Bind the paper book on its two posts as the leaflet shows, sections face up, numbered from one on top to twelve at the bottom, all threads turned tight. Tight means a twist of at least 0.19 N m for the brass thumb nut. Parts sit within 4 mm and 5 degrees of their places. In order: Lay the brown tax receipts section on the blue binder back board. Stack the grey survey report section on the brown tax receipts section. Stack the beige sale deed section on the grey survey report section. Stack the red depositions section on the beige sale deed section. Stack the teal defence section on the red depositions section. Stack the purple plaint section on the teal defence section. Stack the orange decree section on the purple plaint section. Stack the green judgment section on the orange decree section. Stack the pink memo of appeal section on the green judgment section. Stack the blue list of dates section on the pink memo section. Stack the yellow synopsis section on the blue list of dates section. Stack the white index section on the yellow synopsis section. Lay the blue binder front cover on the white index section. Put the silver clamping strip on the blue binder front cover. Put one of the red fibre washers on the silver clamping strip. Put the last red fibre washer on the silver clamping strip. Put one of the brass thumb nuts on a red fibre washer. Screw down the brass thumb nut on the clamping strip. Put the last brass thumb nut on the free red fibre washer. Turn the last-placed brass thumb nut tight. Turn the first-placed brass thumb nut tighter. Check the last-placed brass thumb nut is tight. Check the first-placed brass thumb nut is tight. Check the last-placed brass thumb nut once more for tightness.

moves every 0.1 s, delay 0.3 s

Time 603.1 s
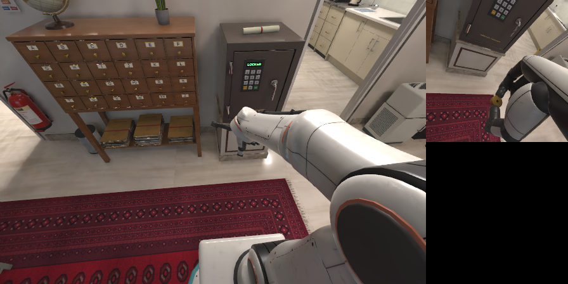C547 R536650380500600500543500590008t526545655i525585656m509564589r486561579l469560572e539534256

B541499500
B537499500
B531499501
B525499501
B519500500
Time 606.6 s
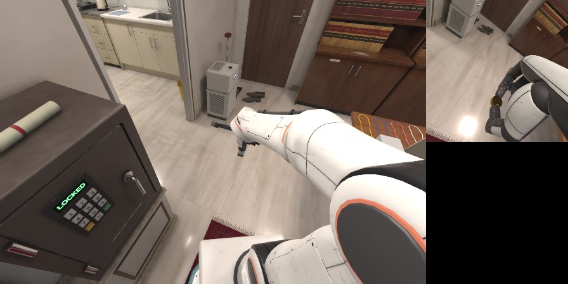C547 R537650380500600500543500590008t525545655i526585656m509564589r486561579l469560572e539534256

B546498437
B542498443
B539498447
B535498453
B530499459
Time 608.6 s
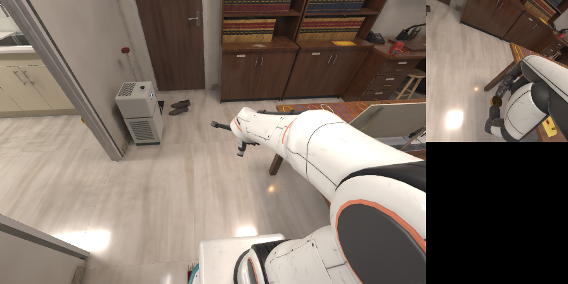C547 R536650380500600501543500590008t525545655i526585656m509564589r486561579l469560572e539534258

B539500500
B542500500
B545500499
B548500499
B552500500
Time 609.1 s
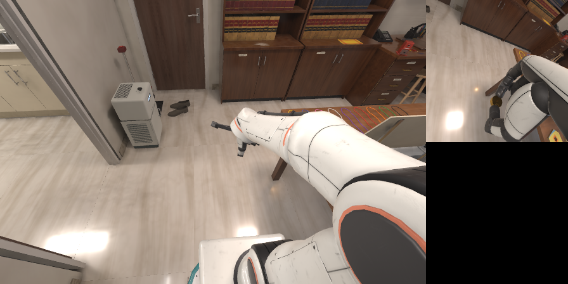C548 R537652375500600499543501590008t525545655i526585656m509564589r486561579l469560572e540533248

B556500500
B559500500
B561500499
Rt501509496i500493497 B562500499
B564500500
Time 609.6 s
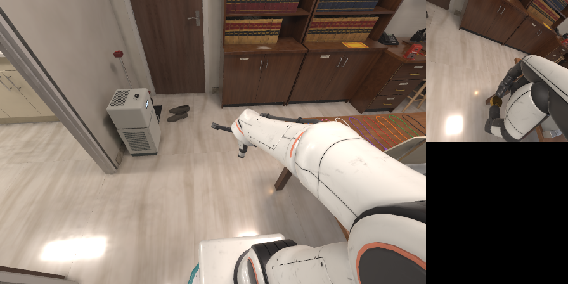C548 R537649374500600500543500590008t525545655i526585656m509564589r486561579l469560572e540533243

B567500500
B569500499
B570500499
B571500500
B572500500
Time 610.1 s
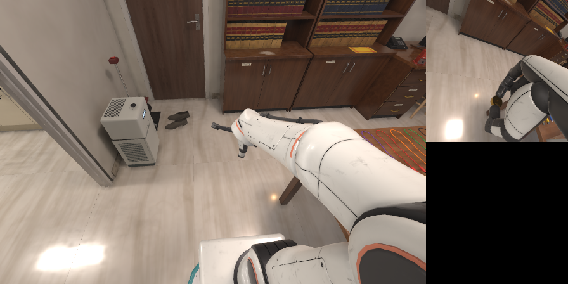C548 R537649373500600500543500590008t525545654i525585656m509564589r486561579l469560572e540533243

B571500500
B574499499
B576500499
B575500499
B576500499
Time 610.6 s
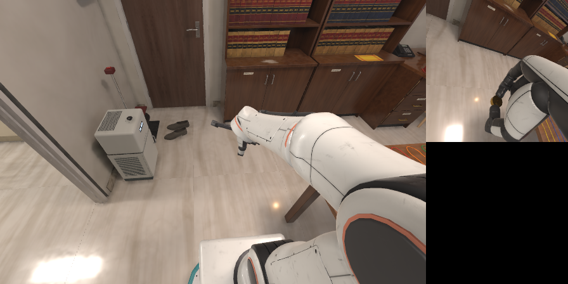C547 R536648380500600501543500590008t525545654i525585656m509564589r486561579l469560572e539532254

B575500500
B574500500
B573500499
B572500499
B571500500
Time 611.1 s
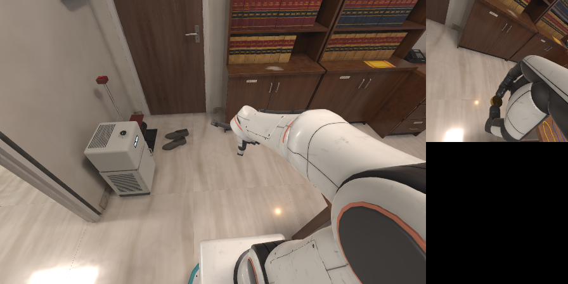C547 R536649380500600500543500590008t525545654i525585656m509564589r486561579l469560572e539532255

B570500500
B568500499
B566500499
B565500500
B562500500
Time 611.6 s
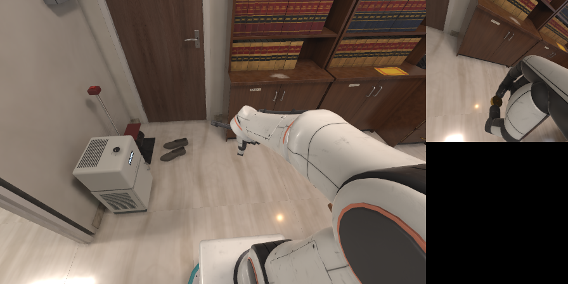C547 R536649380500600500543500590008t525545654i525585656m509564589r486561579l469560572e539532255

B561500499
B557500499
B555500500
B551500500
B548500499
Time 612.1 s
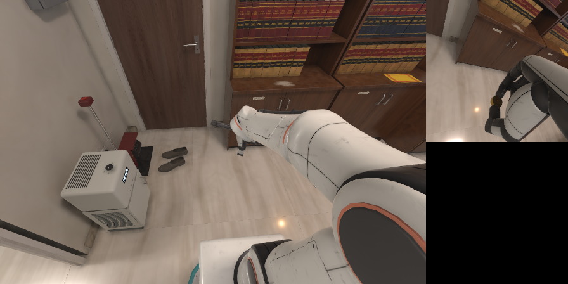C547 R536649380500600500543500590008t525545654i525585656m509564589r486561579l469560572e539532256

B545500499
B542500500
B538500500
B534500500
B531500500
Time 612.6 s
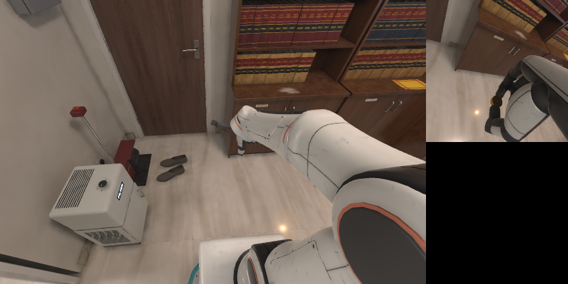C547 R536649380500600500543500590008t525545654i525585656m509564589r486561579l469560572e539532257

B528500500
B523500500
B519500500
B515500500
B511500500
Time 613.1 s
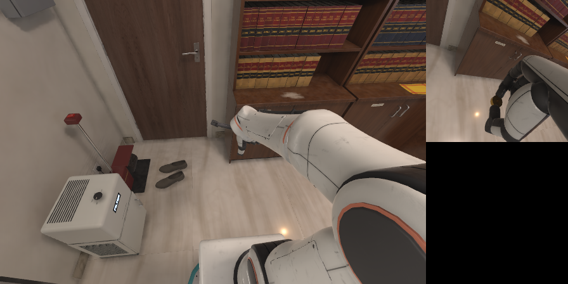C547 R536649380500600500543500590008t525545654i525585656m509564589r486561579l469560572e539532257

B506500500
B503500499
B503500496
B507500491
B512500484
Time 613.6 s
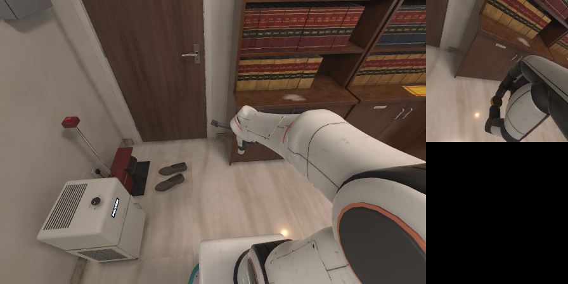C547 R536649380500600500543500590008t525545654i525585656m509564589r486561579l469560572e539532259

B517500477
B522499470
B527499464
B531499458
B535498452
